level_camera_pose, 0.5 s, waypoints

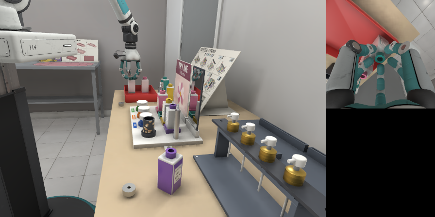R -171 203 1097, 0 100 0, 7 0 100, 36, tips 0 -28 146, 25 -8 146, 14 19 146, -15 21 146, -23 -8 146. Base. Camera 299, 1 33 94, 100 -3 0
R457551524500600500507500600036t500500500i500500500m500500500r500500500l500500500 B500500500

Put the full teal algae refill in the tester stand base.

R467542527500600500503500600034t500503501i499500501m501501500r500500501l499500501
